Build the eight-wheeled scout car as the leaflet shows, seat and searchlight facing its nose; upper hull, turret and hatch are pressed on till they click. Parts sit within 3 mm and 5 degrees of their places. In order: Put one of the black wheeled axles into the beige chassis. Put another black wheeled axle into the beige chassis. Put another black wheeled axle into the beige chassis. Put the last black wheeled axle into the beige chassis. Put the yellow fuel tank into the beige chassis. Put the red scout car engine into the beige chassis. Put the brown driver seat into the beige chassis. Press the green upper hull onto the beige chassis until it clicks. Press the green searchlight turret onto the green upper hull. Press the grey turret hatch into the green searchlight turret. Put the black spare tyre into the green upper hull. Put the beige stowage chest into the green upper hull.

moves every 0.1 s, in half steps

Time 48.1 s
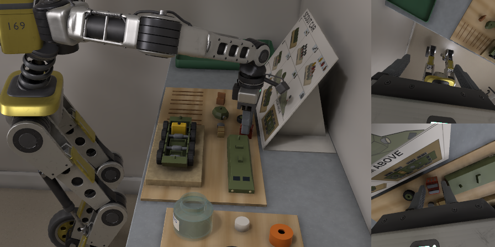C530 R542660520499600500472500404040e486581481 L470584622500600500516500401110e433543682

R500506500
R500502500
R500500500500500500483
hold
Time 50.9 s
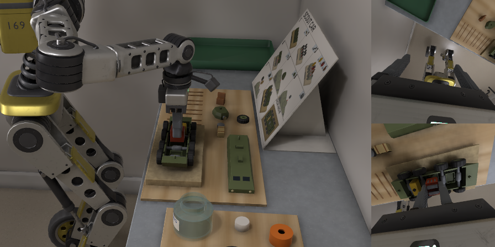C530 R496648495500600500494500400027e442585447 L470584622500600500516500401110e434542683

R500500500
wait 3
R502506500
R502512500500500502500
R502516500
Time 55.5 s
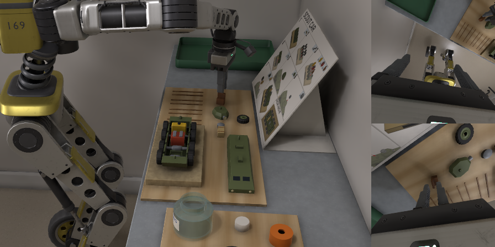C530 R528654569500600500468500405018e496578508 L470584622500600500516500401110e434542683

R500526500
R500522500
R500514500
hold
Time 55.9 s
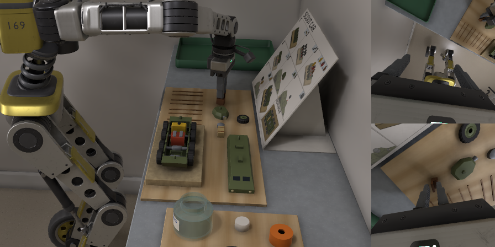C530 R528659569500600500468500405018e496580509 L470584622500600500516500401110e434542683

hold
R500500500500500500482
hold
hold
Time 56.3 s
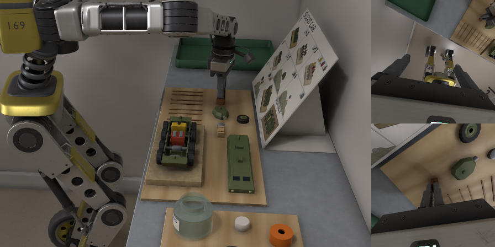C530 R528659569500600500468500405005e496580509 L470584622500600500516500401110e434542683

hold
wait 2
R500482498
R500460494
R495436484
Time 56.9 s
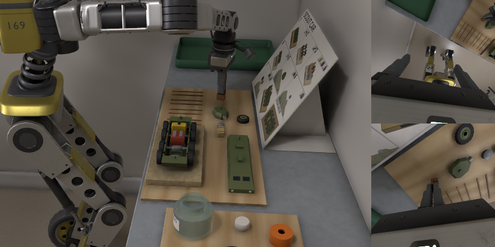C530 R528653568500600500468500405005e496578508 L470584622500600500516500401110e434542683

R486424469500498500500
R477428445500496500500
R469442424500494502500e467462420
R464464410500494502500e460476412
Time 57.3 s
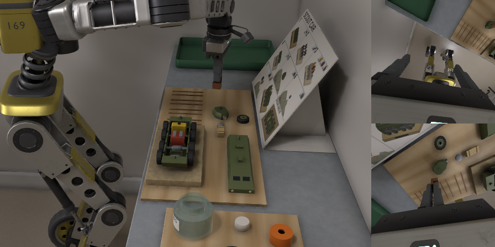C530 R523639555500600500471501404005e491569494 L470584622500600500516500401110e434543683

R462482404498492502500e454490409
R460494400498490500500e448500411
R460500400500490500500e440506412
R460502400500490502500
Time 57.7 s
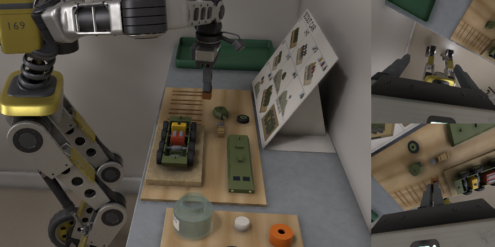C530 R514638533500600500478500403005e480569474 L470584622500600500516500401110e434543683

R462500400500488502500
R462500402498488500500
R462500402498490500500
R460500400498490500500
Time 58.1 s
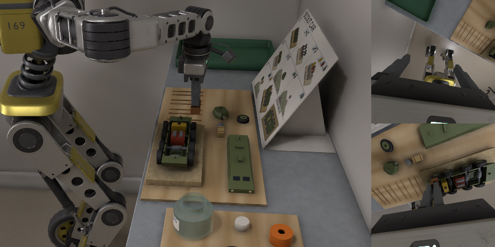C530 R506638512500600500486500401005e463574458 L470584622500600500516500401110e433543683

R460502400500490500500
R462510402500490502500
R464516408500492502500
R469526422498494500500
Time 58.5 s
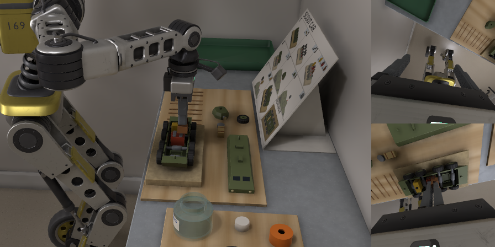C530 R498640491500600501492501400005e443584448 L470584622500600500516500401110e433543683

R476534441
R486536465
R495530484
R500516496
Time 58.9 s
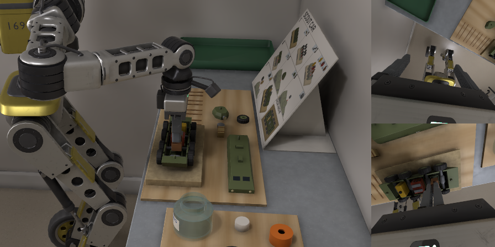C530 R495647484500600500493500400005e435588446 L470584622500600500516500401110e433543683

R500506500
hold
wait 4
R500504500500498500500
R498510500502498500500
